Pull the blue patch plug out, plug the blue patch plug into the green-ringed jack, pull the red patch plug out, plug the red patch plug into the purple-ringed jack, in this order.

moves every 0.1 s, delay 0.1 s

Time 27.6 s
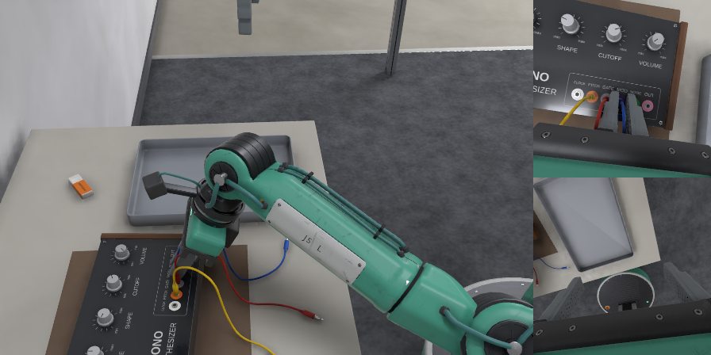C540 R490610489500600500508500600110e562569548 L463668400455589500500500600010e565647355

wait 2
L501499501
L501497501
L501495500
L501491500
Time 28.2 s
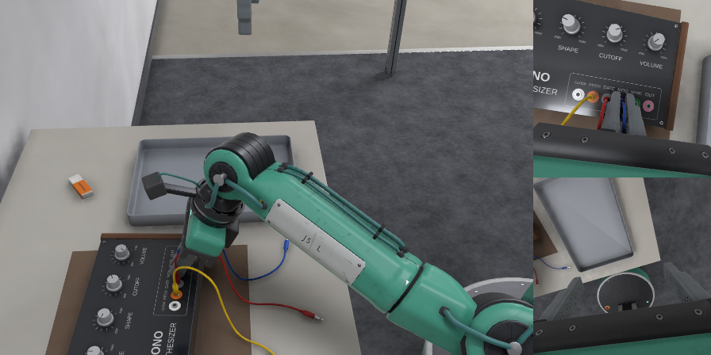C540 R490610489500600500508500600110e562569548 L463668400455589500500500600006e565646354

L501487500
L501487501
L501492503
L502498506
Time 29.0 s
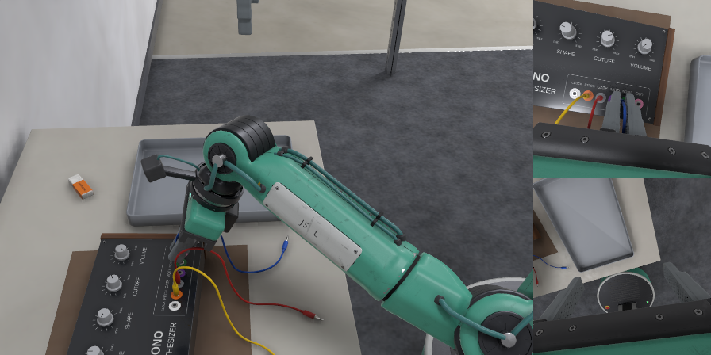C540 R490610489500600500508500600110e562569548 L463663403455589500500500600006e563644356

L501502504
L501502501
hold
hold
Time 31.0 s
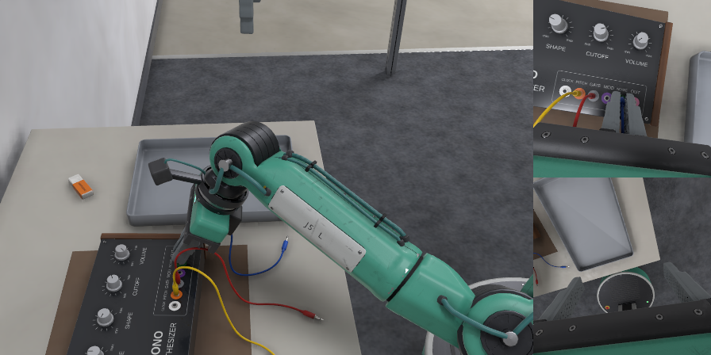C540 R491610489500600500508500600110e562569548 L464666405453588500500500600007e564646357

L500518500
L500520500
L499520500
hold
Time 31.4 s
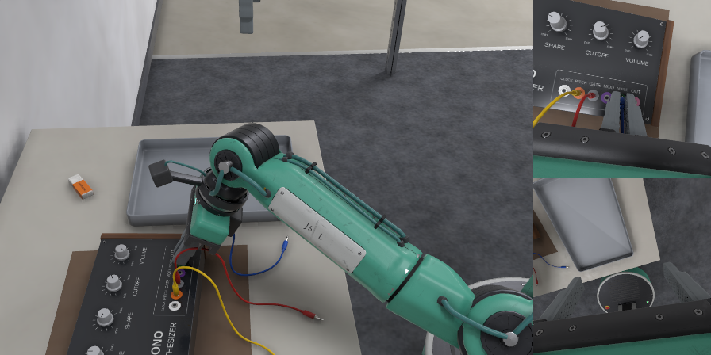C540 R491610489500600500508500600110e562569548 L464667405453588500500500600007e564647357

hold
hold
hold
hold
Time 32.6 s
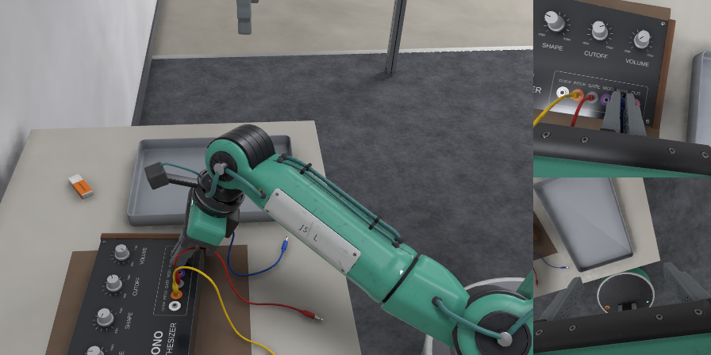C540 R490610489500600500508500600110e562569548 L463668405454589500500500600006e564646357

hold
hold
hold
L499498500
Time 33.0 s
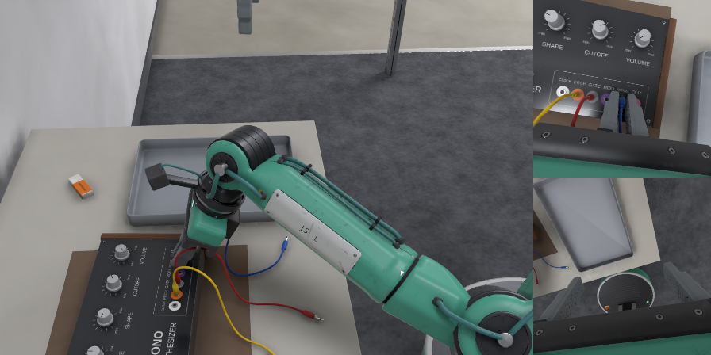C540 R490610489500600500508500600110e562569548 L463668405455589500500500600010e564646357

L497495500
L495492501
L493489501
L494484501
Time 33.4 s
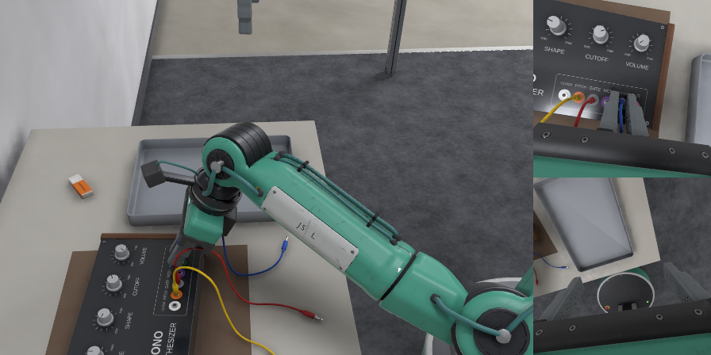C540 R490610489500600500508500600110e562569548 L462666405455589500500500600010e563645358

L496482501
L497482499
L497484495
L498489489
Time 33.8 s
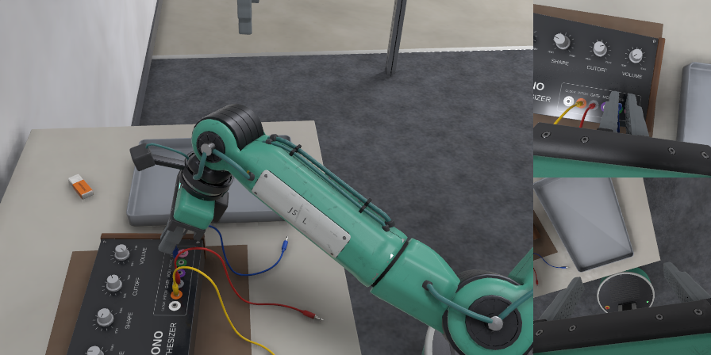C540 R490610489500600500508500600110e562569548 L460659405455589500500500600010e560641359

L500495484
L501499481
L501502482
L501503487
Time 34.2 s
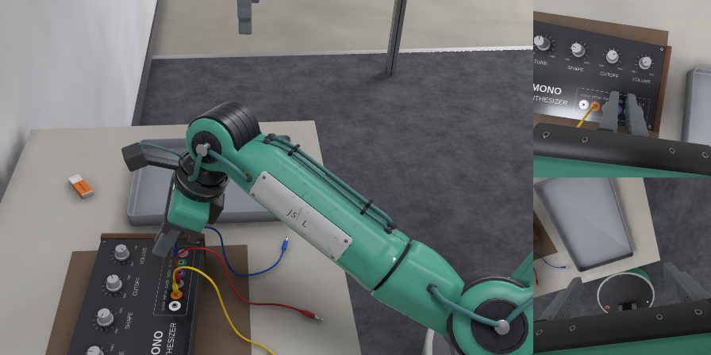C540 R490610489500600500508500600110e562569548 L459656399455589500500500600010e561640356

L502502493
L502501497
hold
hold
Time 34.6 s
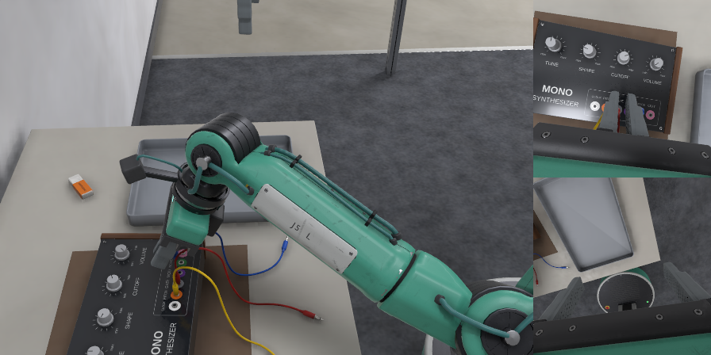C540 R490610489500600500508500600110e562569548 L459657395455589500500500600010e562640354

hold
hold
hold
hold
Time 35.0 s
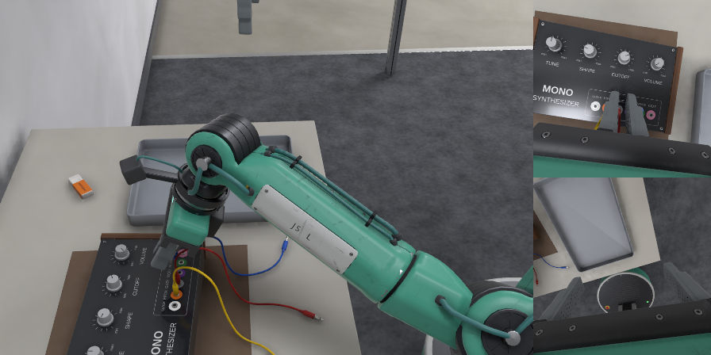C540 R490610489500600500508500600110e562569548 L459657395455589500500500600010e562640354

hold
hold
L504505501
L507509501
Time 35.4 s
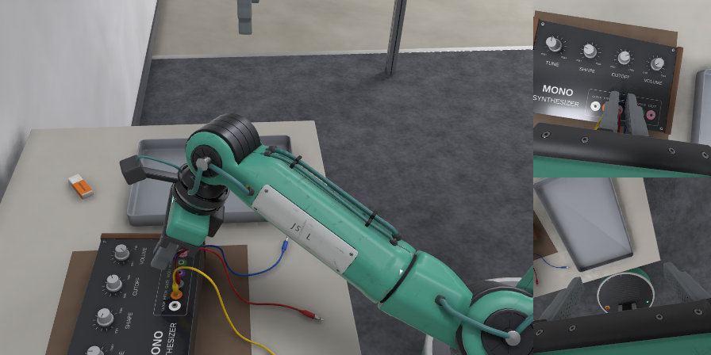C540 R490610489500600500508500600110e562569548 L459657395455589500500500600010e562640354

L507512500
L504512500
L503513500
L503512501
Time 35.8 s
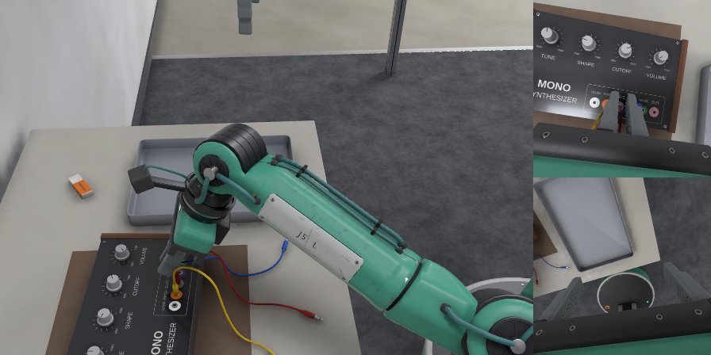C540 R490610489500600500508500600110e562569548 L461661395455589500500500600010e564643353

L504510501
L506510501
L506509500
L505506500
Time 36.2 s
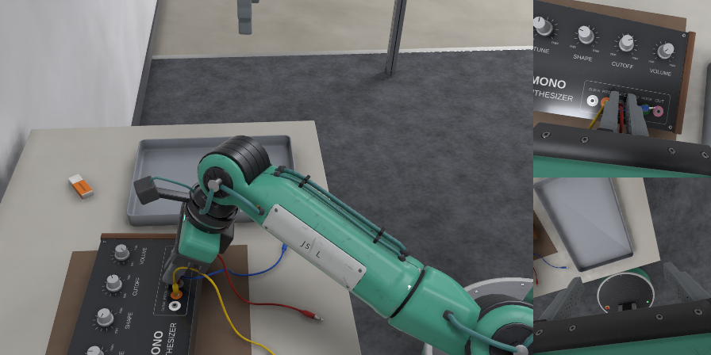C540 R490610489500600500508500600110e562569548 L462666395455589500500500600010e566645352

hold
hold
hold
hold
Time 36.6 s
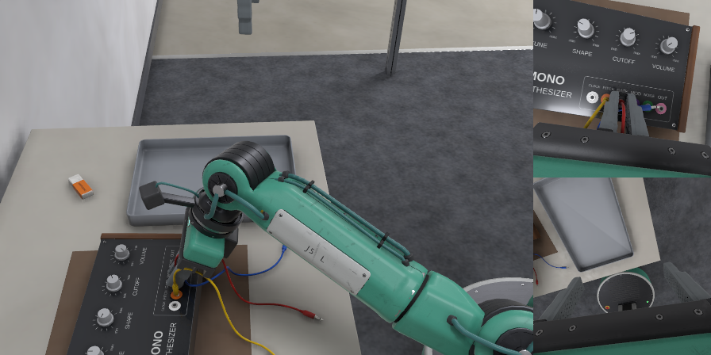C540 R490610489500600500508500600110e562569548 L463667395455589500500500600010e567646352

hold
hold
hold
hold
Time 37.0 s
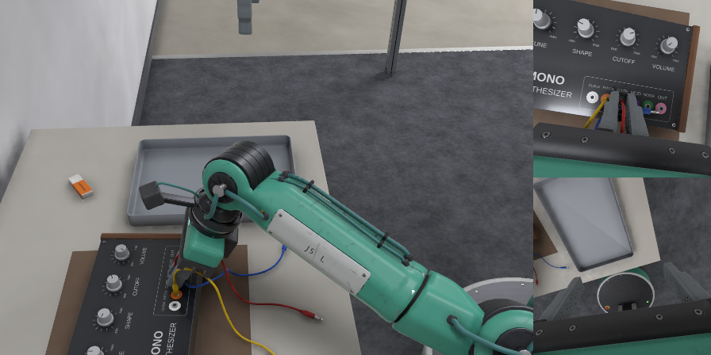C540 R490610489500600500508500600110e562569548 L463667395455589500500500600010e567646352

L501501500500500500490
hold
hold
hold
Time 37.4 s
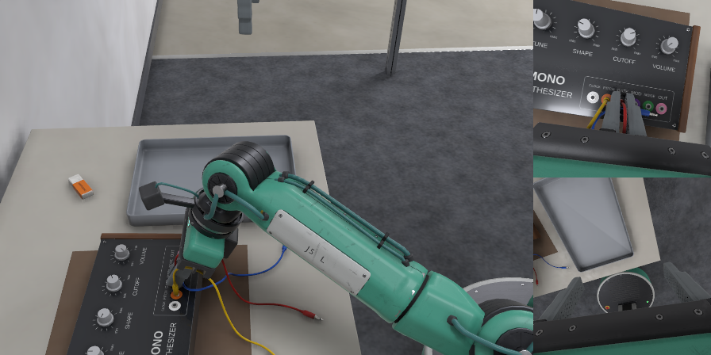C540 R490610489500600500508500600110e562569548 L463667395455589500500500600007e567646352

L501500501
L501497500e497495499
L501494500
L501491500
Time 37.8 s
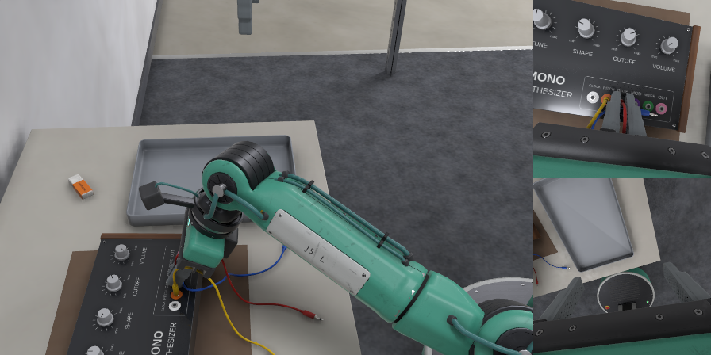C540 R490610489500600500508500600110e562569548 L463667395455589500500500600006e566646351

L501487501
L501486502
L502491504
L501498507
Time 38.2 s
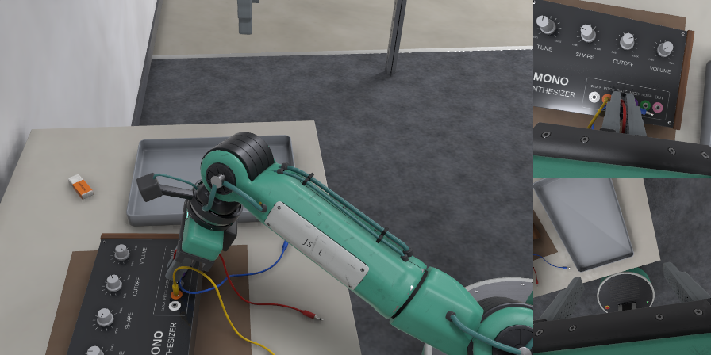C540 R491610489500600500508500600110e562569548 L463663395455589500500500600006e565644351

L501500510
L501501510
L502501508
L501502505
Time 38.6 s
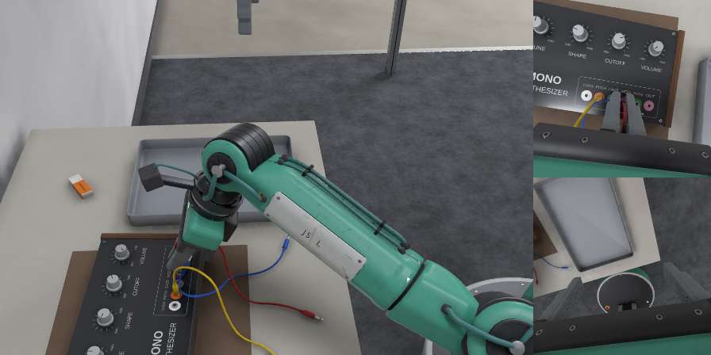C540 R490610489500600500508500600110e562569548 L463663399455589500500500600006e564644353

L501502503
hold
hold
hold
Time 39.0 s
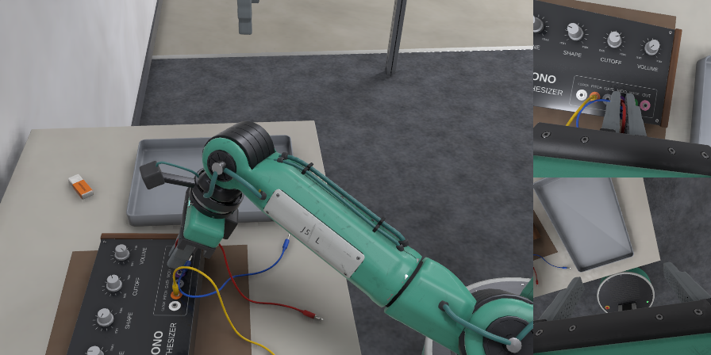C540 R490610489500600500508500600110e562569548 L463663400455589500500500600006e564644354

L500501497
L500501495
L500501494
L501502495
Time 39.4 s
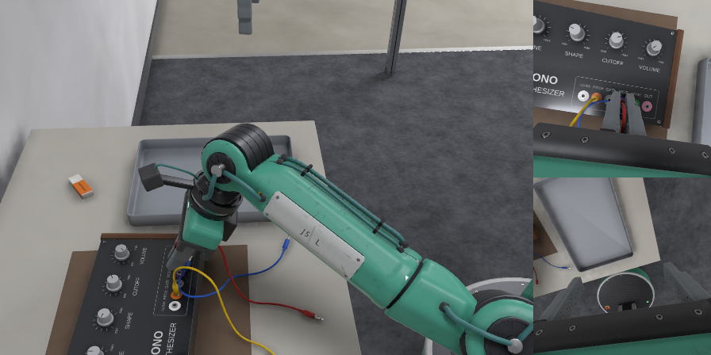C540 R490610489500600500508500600110e562569548 L463663399455589500500500600006e564644354

L504502497
L507501499
L508500500
L507500500
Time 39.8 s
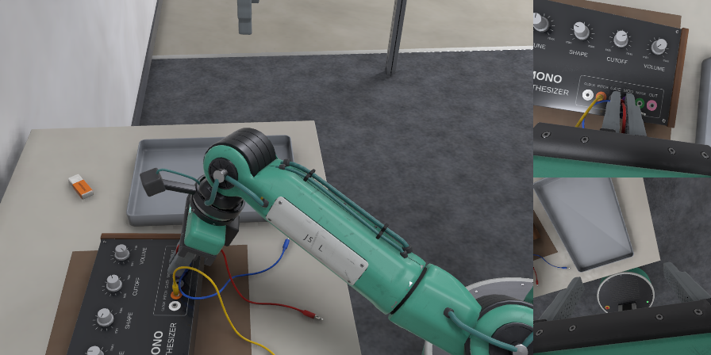C540 R490610489500600500508500600110e562569548 L464664398455589500500500600006e565645352

L503499499
L499498498
L496498496
L495499496
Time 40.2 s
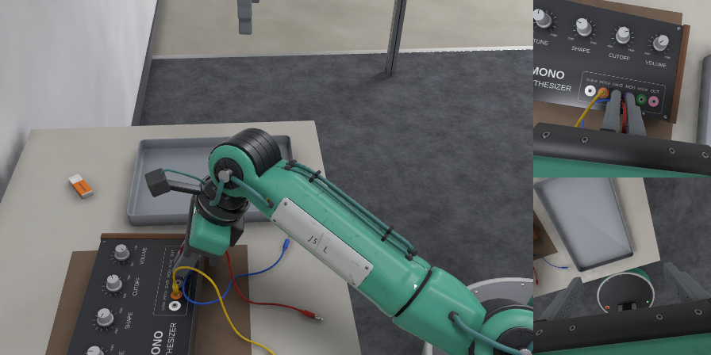C540 R490610489500600500508500600110e562569548 L465664397455589500500500600006e566645351

L497500496
L499500498
L501500499
L501500500
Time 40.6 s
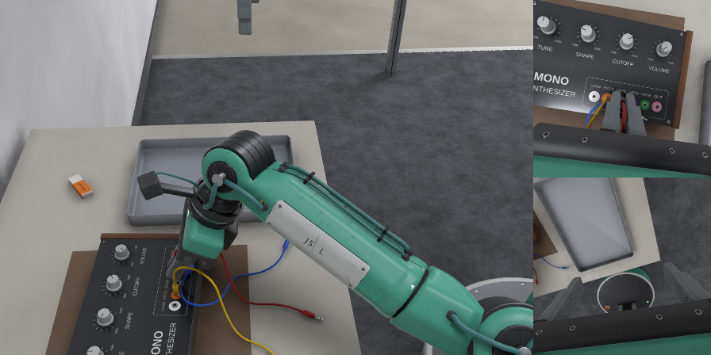C540 R490610489500600500508500600110e562569548 L463663395455589500500500600006e565644351

hold
hold
hold
hold
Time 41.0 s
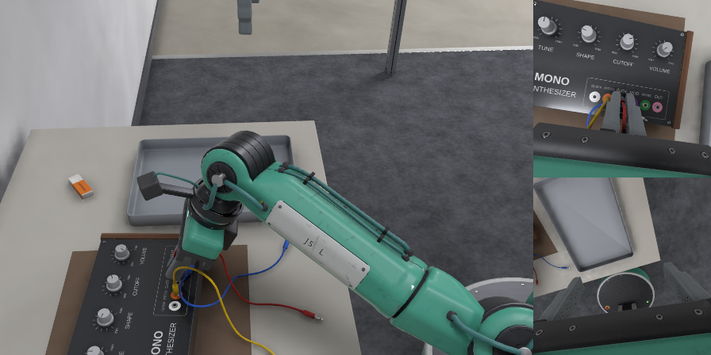C540 R490610489500600500508500600110e562569548 L463663395455589500500500600006e565644351

hold
hold
hold
hold
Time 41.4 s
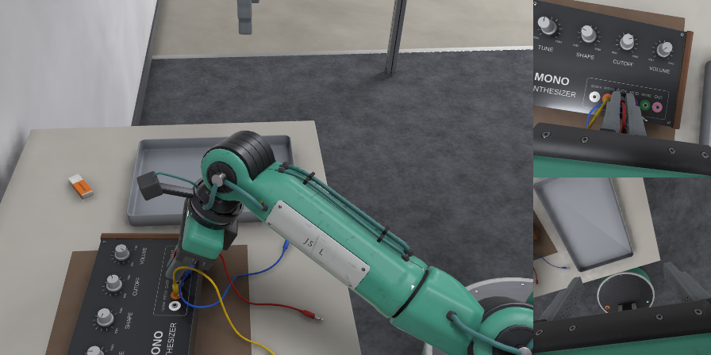C540 R490610489500600500508500600110e562569548 L463663395455589500500500600006e565644351

L501502500
L501504500
L501505501
L501506501
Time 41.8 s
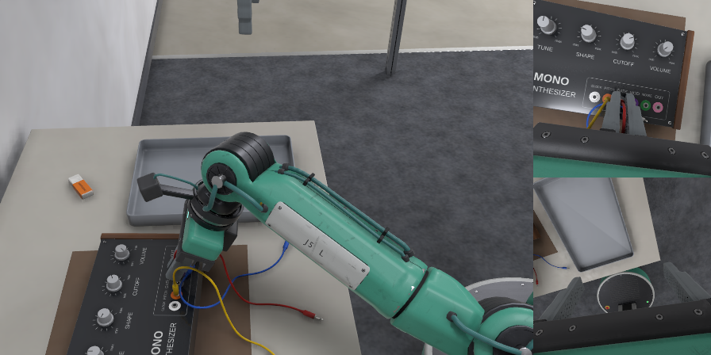C540 R490610489500600500508500600110e562569548 L463664395455589500500500600006e566644351

L501508500
L501511500
L501514500
L501514500
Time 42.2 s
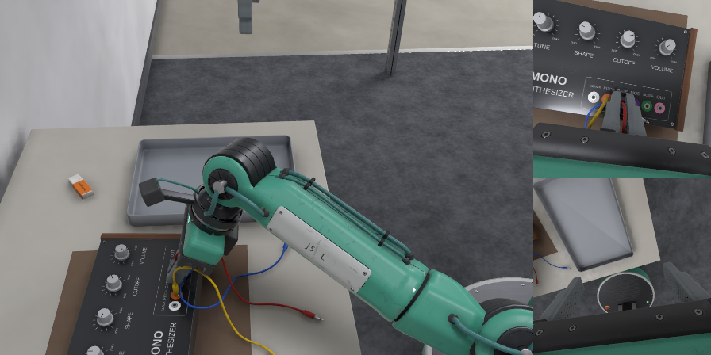C540 R491610489500600500508500600110e562569548 L463666395454589500500500600006e566645351

hold
L501510501
hold
hold
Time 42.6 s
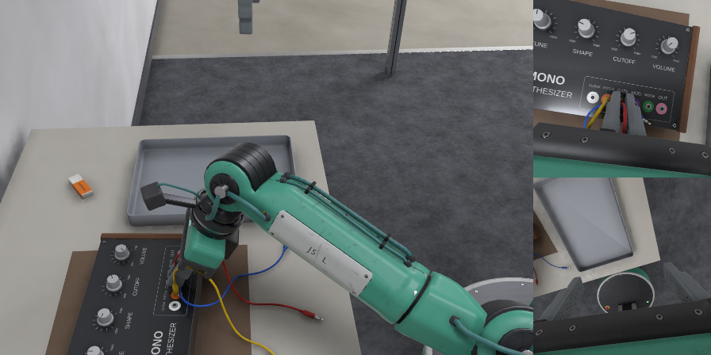C540 R491610489500600500508500600110e562569548 L463667395454589500500500600006e567646351

hold
L501509500
hold
L501507500
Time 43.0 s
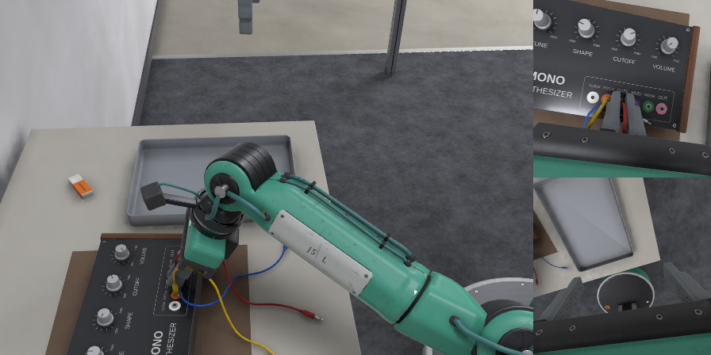C540 R491610489500600500508500600110e562569548 L463667395454589500500500600006e567646351

L501504501
L501503501500500499510
L501502501500500499504
hold
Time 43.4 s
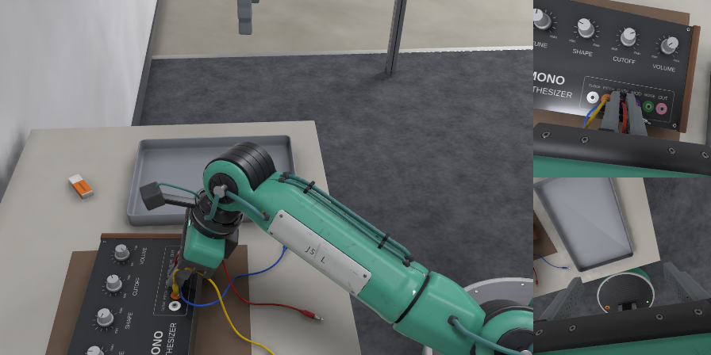C540 R490610489500600500508500600110e562569548 L463668396454589500500500600016e566646352

hold
L501499500
L499497500
L496494500
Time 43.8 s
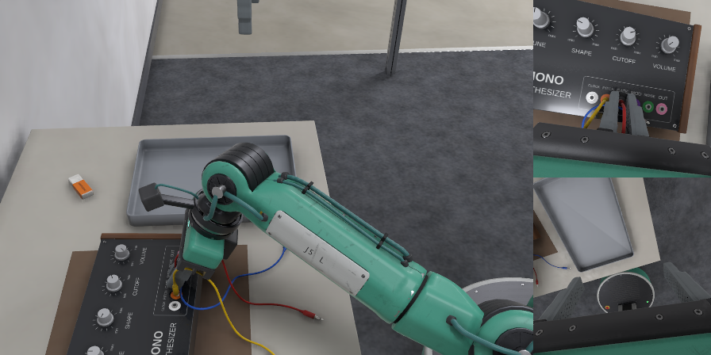C540 R490610489500600500508500600110e562569548 L463668395455589500500500600010e566646352

L494490501
L494486501
L495483500
L496482500500502501500
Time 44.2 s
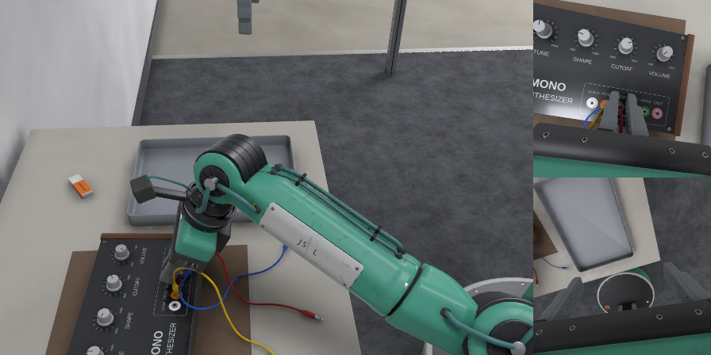C540 R490610489500600500508500600110e562569548 L461664395455589500500500600010e564644353

L496483502500507501500
L497487504500512500500
L498491505500516499500
L499495506500518499500
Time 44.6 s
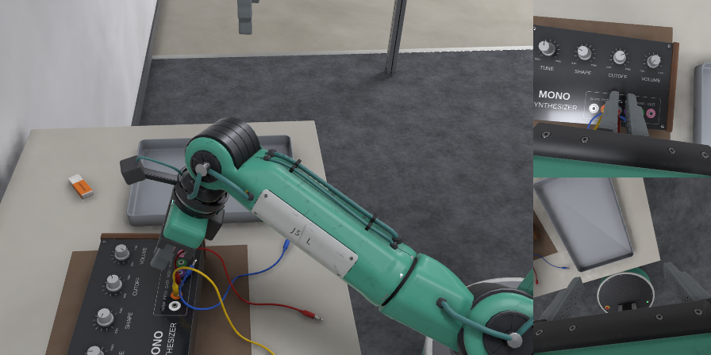C540 R490610489500600500508500600110e562569548 L459657396455589504510500600010e562640353

L500496507500519500500
L500497508500519500500
L501498508500519499500
L501499508500519499500
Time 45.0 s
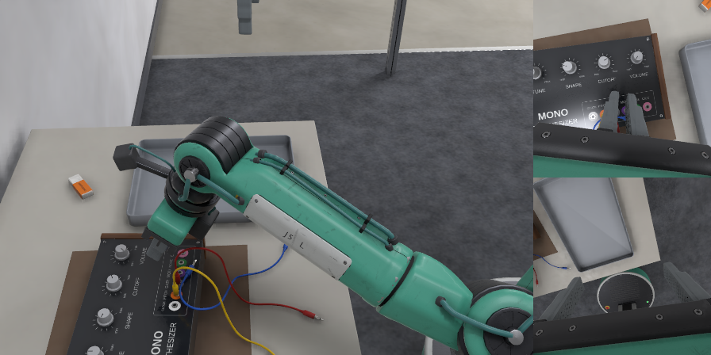C540 R490610489500600500508500600110e562569548 L458655399458589516536500593010e561638352

L502500507500519499500
L502501505499519499500
L503500505499519500500
L504501505499519500500
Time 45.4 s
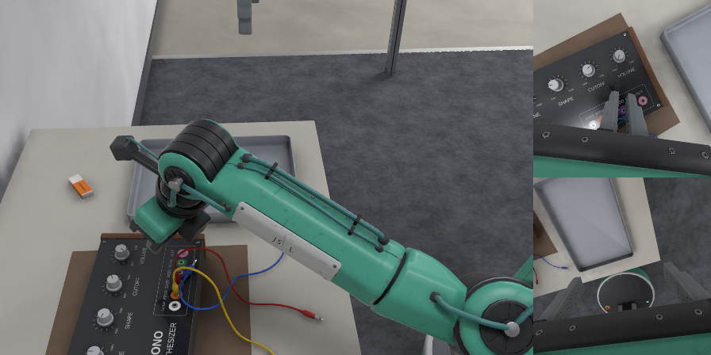C540 R490610489500600500508500600110e562569548 L458655401466590526561500579010e559635353

L505502504499519499500
L505501504499520499500
L505501503499519499500
L506502503499519499500
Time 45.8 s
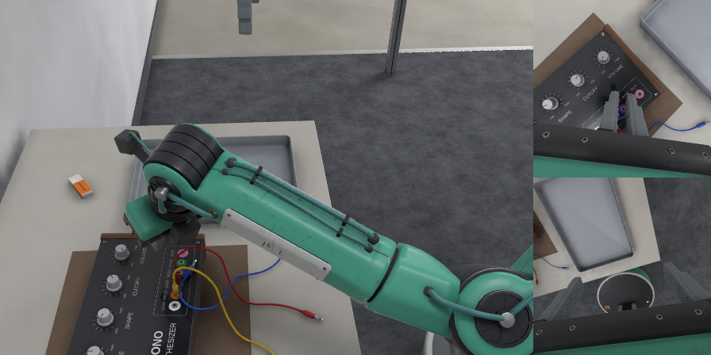C540 R490610489500600500508500600110e562569548 L459655403475591534581500558010e558633354

L506502502499519499500
L506502502499519500500
L507503501499519500500
L508504500499519500500
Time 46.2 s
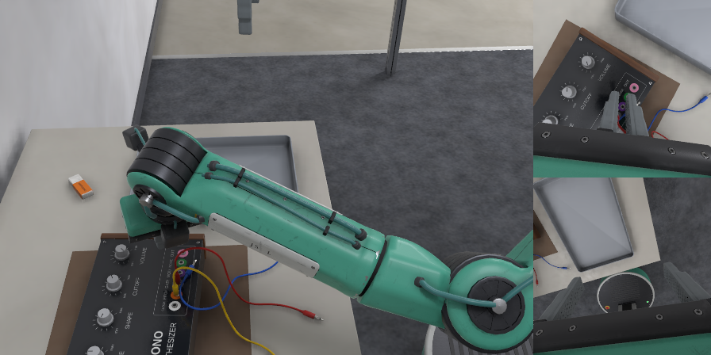C540 R490610489500600500508500600110e562569548 L461656404486591538594500533010e556630356

L508504500499519500500
L509506500499519500500
L509506500499519500500
L509506499499518500500
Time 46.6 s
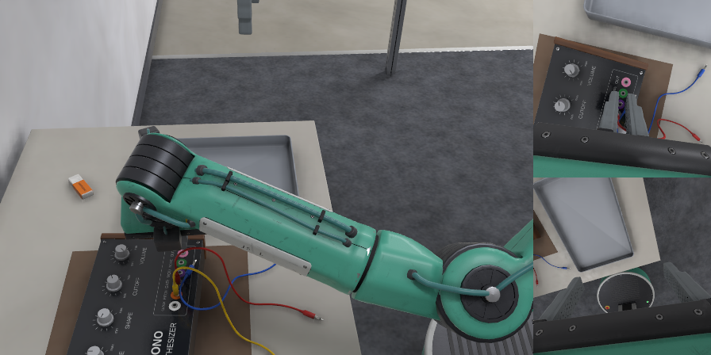C540 R490610489500600500508500600110e562569548 L464658404497592539600500506010e554628358

L509506499499516500500
L508505499499512500500
L506503499499509500500
L504502500499506500500
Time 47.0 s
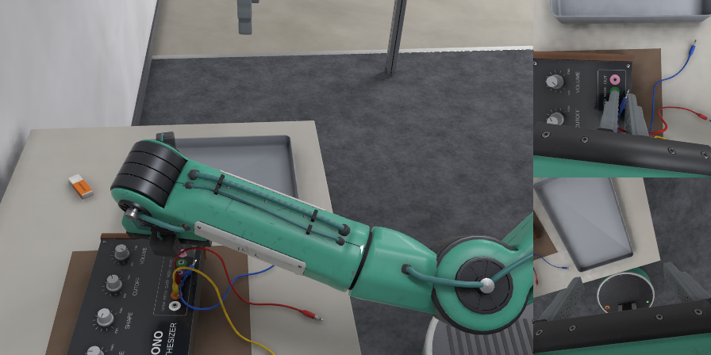C540 R490610489500600500508500600110e562569548 L467661403506592538598500482010e553627360

hold
hold
hold
L502504497499503500500
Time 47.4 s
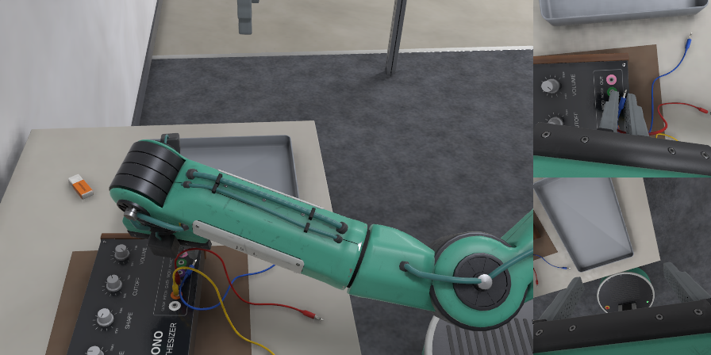C540 R490610489500600500508500600110e562569548 L468661403509593536597500477010e553627360

L503508495498507500500
L503511496498508501500
L502511497498506501500
L502510498
